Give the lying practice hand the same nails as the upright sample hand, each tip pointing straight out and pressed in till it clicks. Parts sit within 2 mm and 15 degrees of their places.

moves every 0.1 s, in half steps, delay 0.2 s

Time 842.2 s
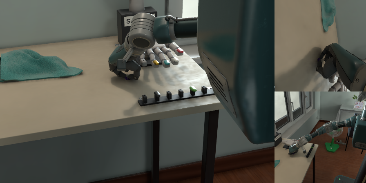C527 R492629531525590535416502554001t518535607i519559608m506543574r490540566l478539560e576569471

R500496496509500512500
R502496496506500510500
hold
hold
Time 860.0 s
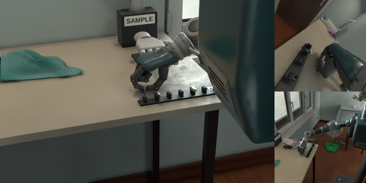C527 R502629511465594503409467474001t517536606i518558607m506545569r490541561l479539556e603576469

R498498498t500496501i500503500m500500502r500500502l500500501
R498496496502500498500t500491501i499507500m500500502r500500502l500500501
R498494496504500496500t500490500m500500502r500500502l500500501
R494492492507496486500t500491500l500501501
R490490491513494475500m500499501
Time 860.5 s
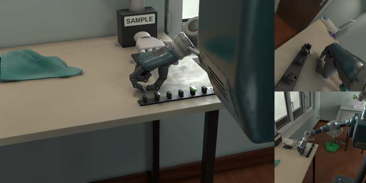C527 R502628510466594503409468474006t517532606i518562607m506544572r490541564l478538558e603576469

R481490489517494471500t500499500m500499501r500499501
R481496485519494471500t500503500
R483500485515494475500t500504500m500500501
R487502489511494481500
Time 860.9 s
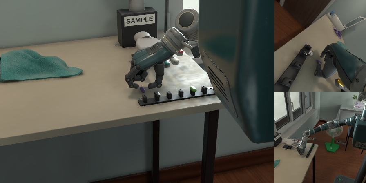C527 R501627509480597510406484469016t517524606i517566608m506544574r490541565l478539559e600569473

R494504494505498490500
R496502496502500496500
hold
hold
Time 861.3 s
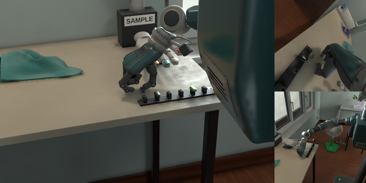C527 R498628507494598518406500465013t518527606i517566608m506543574r490540566l478539559e595564475

hold
R498502496502498500500
R498504496e494496502
R498506496
R498504498500498498500
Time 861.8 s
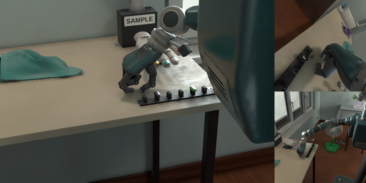C527 R498628507494598519407501464012t518527606i517566608m506543574r490540566l478539559e594564475

R500506496
R500504498500500500500
hold
R500504496
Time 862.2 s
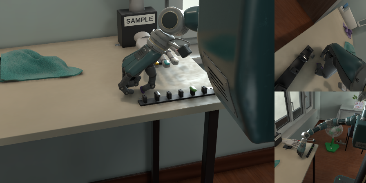C527 R498629507495598519407502463012t517528606i517566608m506543574r490540566l478539559e594563475

hold
hold
R500502498
R500500498
R500496498
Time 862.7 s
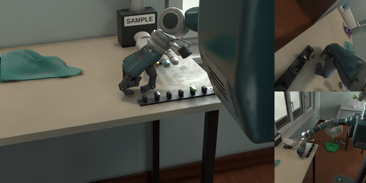C527 R498629507494598519407502464012t517528606i517566608m506543574r490540566l478539559e594563475

R500494498t500500501
R502494500502506500500
R506496502502514500500
R510498507502520502500
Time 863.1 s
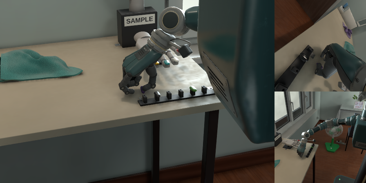C527 R499629507494598519407502464012t517528606i517566608m506543574r490540566l478539559e594563475

R511500511502524502500
R509504512502522502500
R504508508500516502500
R502506502
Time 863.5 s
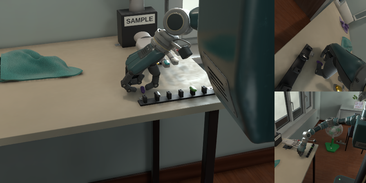C527 R500628509496598520403501474012t517528607i517566608m506543574r490540566l478539559e598562476

R500502500
hold
hold
Rt500503499i500497500
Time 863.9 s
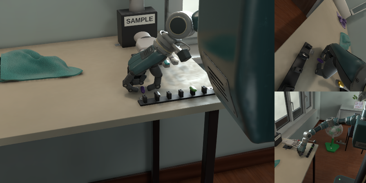C527 R502630511497598520401500484012t517528607i517566608m506543574r490540566l478539559e599562476

R500502498t500505499i500495500
hold
Rt500503500i500495500
R498500498i500495500
Rt500501500i500495500
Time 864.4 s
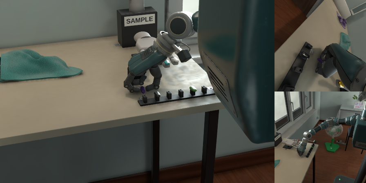C527 R502630511497598520401500484006t517532606i518562608m506543574r490540566l478539559e599563476

Rt500502500i500495500
Rt500503500i500495500
Rt501500500i500499500
R500502498t501502498i501498498m500500498r500500498l501500499
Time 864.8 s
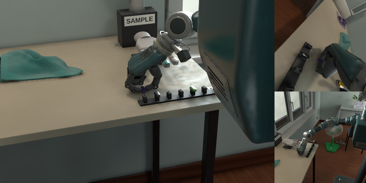C527 R502630511497598520401500484001t517534606i518557608m506543574r490540566l478539559e599563476

Rt501503498i501497498m500500497r500500497l501500497
Rt500504498m500500497r500500497
Ri500496499m500500497r500500497l500500498
Rm500500497r500500497l500500498
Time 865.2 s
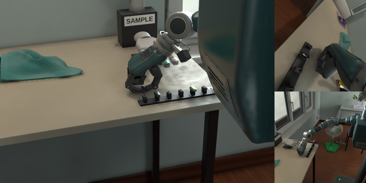C527 R502630511497598520401500484001t518534606i519556607m506544573r490540564l479539558e599563476

Rm500500497l500501498
R500498498m500500497r500500497l501501498
R500496498
R500492496m500500497r500501498l500501498
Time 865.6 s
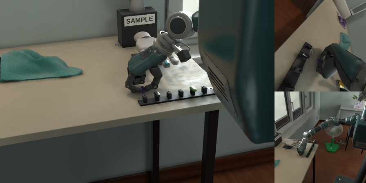C527 R502630511497598520401500484000t517535606i519556608m506544568r490540560l479540555e599563476

R502486494t500502500i500498499m500501499r500502499l500500499
R510478494r500502500l500500501
R518472491496498500500m500500501r500501501
R529468486492496498500t501502499m500500502e528482503
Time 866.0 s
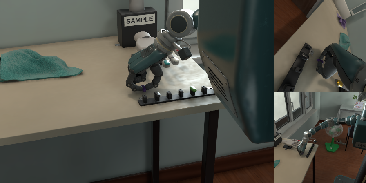C527 R502628510497598520401500484001t517534606i519556608m506544566r490541558l479541553e600562476

R541470484488492497500t501503499i501497499r500499501e536482500
R555476479486490497500e544488496
R563484473486492497500
R563494471486492497500
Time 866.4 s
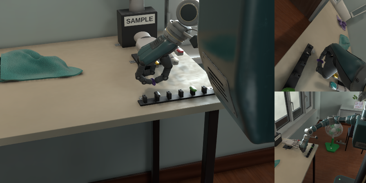C527 R510622507497599514402500479001t517534607i519556608m506544568r490541560l479541554e606558476

R557502471486492497500
R543508476488492497500t501504498
R529510479490494497500
R517514485492496498500
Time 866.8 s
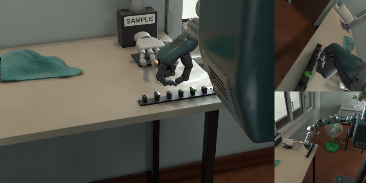C527 R523621501499600504404500474001t517534607i519555608m506544568r490541560l479541554e617558474

R510514492496498498500
hold
hold
hold
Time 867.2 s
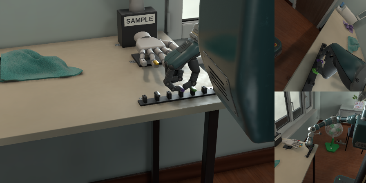C527 R527623499500600499404499471001t517534607i519555608m506544568r490541560l479541554e620560472

R500498498496504494500
R498498500491510488500
R496498500491512486500
R498498500491512486500
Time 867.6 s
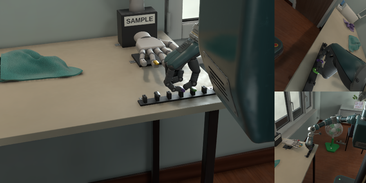C527 R527624498503600497404502473001t517534607i519555608m506544568r490541560l479541554e619560473

R500500500
R498502498
hold
hold
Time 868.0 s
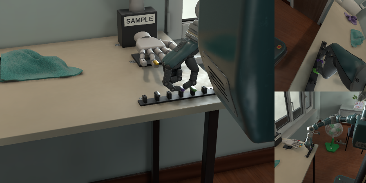C527 R527624499509599491402507479001t517534607i519555608m506544568r490541560l479541554e616558474

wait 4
R498500498
R498502498
R500502498
hold
hold
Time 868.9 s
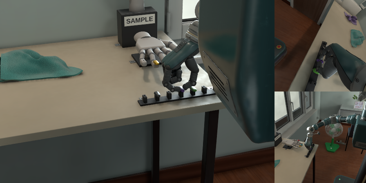C527 R527624499509599491402507479001t518534607i519555608m506544568r490541560l479541554e616558474

R498500498
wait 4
R498500498
R498502498
hold
hold
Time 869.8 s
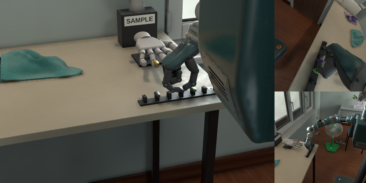C527 R527624499509599491402507479001t518534607i519555608m506544568r490541560l479541554e616558474

hold
R500500498
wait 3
Rt501502499i500499500
Rt501500500i500499500
Rt500499500i500501500
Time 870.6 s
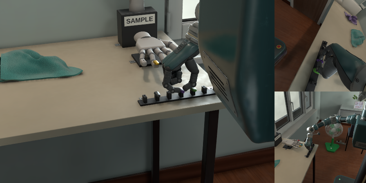C527 R527625499509599491402507479001t518534607i519555608m506544568r490541560l479541554e616559474

Rt500498500i500502500
Rt500497500i500503500
Rt499496500i499507500m500500502r500500502l500499501
Rt499498500
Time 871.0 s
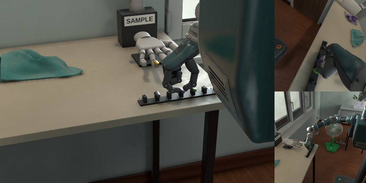C527 R527625499509599491402507479002t518533607i519556608m506544568r490541560l479541554e616559474

Rl500500501
Rt500501500m500499502r500500502l500500502
Ri500500499m500499503
Rr500500502
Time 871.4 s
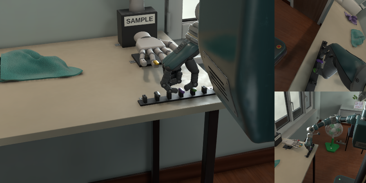C527 R527625499509599491402507479008t517530607i518562608m506544570r490541562l478540555e616559474

Rm500500502r500500502l500500501
Rl500500502
Rm500500501r500500502
R500498498m500500501r500499501
R502496498l501499501
R502490500
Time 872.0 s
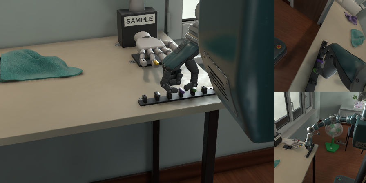C527 R527625499509599491402507479007t517531607i518563608m506543573r491541565l478540559e616559474

R500486500
R498482498e500486504
R500480496506502502500
R500478496518504507500
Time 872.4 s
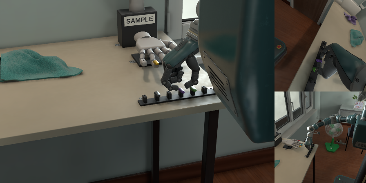C527 R528623499509599491402507479007t517531607i518563608m506543574r491540566l479539560e616558474

R500482494529504513500
R500482492531504512500
R498484492531504512500
R498488494531504514500
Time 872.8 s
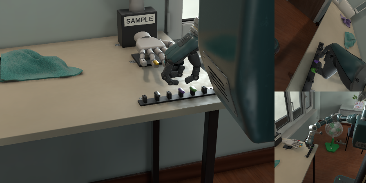C527 R528619499503600506402504483007t517531607i518563608m506543574r491540566l479539560e622555473

R498492492531504514500
R498496492531504512500e527502487
R498498492531504512500
R498498494531504512500
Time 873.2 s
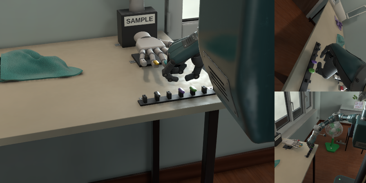C527 R527616498494596529401498486007t517531607i518563608m506543574r491540566l479539560e630554470

R498500494523502511500
hold
hold
R498498498502500500500
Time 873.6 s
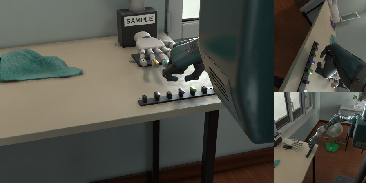C527 R527616498487588545401492487007t517531607i518563608m506543574r491540566l479539560e635558466

hold
hold
hold
Rt502505510i503489502m499496506r500493501l502496501
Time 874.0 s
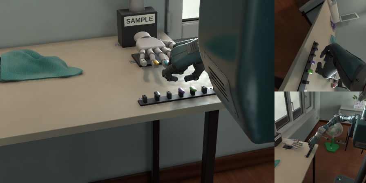C527 R527616498487588546401492487007t517531607i518563608m506543574r491540566l479539560e635559466

Rm499499509
Rt501503509i501489502m499499509
Rt500498506i500489500m500500509l501499500
Rt499496505i499490500m500499508
Rt499495505i499494502m500499508
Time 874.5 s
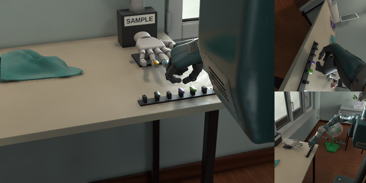C527 R527616498487588546401492487000t519535617i521552610m505541582r491533567l480535560e635559466

Rt499496504i499499504m500499507
Rt499496502i500503505m500500507
Rt500498501i501504505m500500508
Ri501505505m500501508
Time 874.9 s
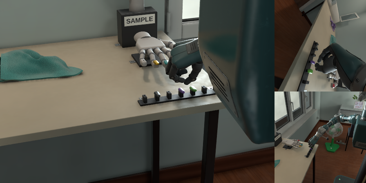C527 R527616498487588546401492487000t518530623i520544613m505540593r491533567l480534560e635559466

Ri500505505m500501508
Ri500505505m500502507
Ri500506504m500502507
Ri501506504m499502507
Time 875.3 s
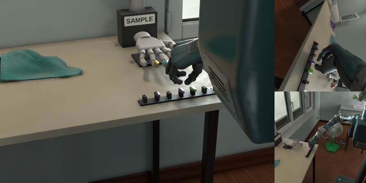C527 R527616498487588546401492487003t518528624i521550619m506540603r491533567l480534560e635559466

Ri501505503m499503507
Ri500503502m500503507
Rm500503505
hold
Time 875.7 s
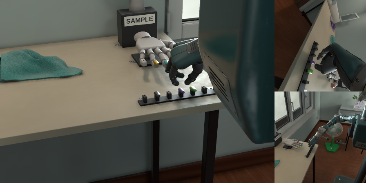C527 R527616498487588546401492487008t518528624i521557625m505543613r491533567l480534560e635559466

hold
hold
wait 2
R500514496
R502526494500498500500
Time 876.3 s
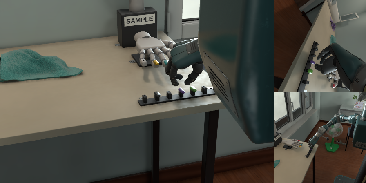C527 R527616498487588546401492487010t518528624i521558626m505546618r491533567l480534560e635559466

R500526494
R500518496
R498512498
R498506498
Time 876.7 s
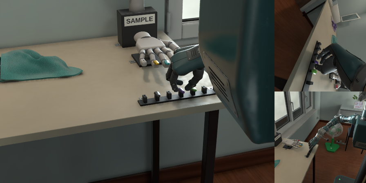C527 R527620498486588546401492486010t518528624i521558626m505546618r491533567l480534560e635561465

hold
R500500496
hold
hold
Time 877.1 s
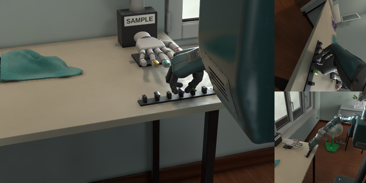C527 R527621498486588546401492486010t518528624i521558626m505546618r491533567l480534560e635562465

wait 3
Rt500503500i500496500
R498500498
Rt500503500
hold
Ri500499499
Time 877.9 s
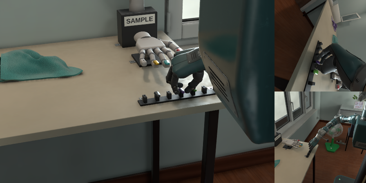C527 R527622497486588546401492486007t518530624i521556626m505546618r491533567l480534560e635562465

Rt499503500i500498499
Ri501497498
Rt499504500i501497499
Ri500497499
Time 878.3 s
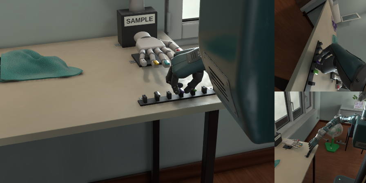C527 R527622497486588546401492486006t518530625i521555625m505546618r491533567l480534560e635562465

Rt500504499i499497500
hold
Rt501503498i499497500
hold
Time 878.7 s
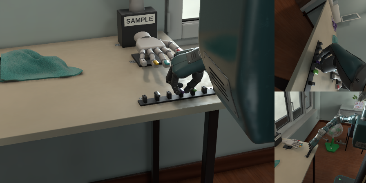C527 R527622497486588546401492486004t517531625i521554625m505546618r491533567l480534560e635562465

hold
R500498498
R500496498
R500496498
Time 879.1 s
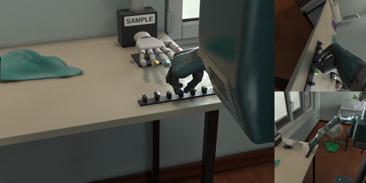C527 R527622497486588546401492486004t517531624i521554626m505546618r491533567l480534560e635562465

R498496498
hold
hold
hold
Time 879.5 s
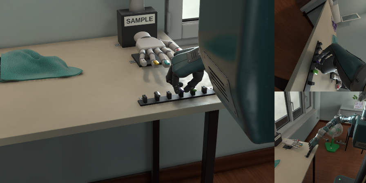C527 R527621497486588546401492486004t517531624i521554626m505546618r491533567l480534560e635561465

R500502498
R500504498
hold
hold
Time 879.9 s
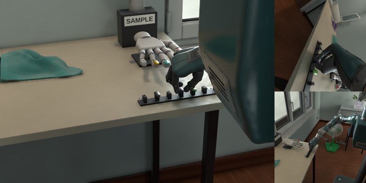C527 R527621497486588546401492486004t517531624i521554626m505546618r491533567l480534560e635561465

hold
Rt502495500i500499500
Rt503493500i500499500
Rt503491500i500499500
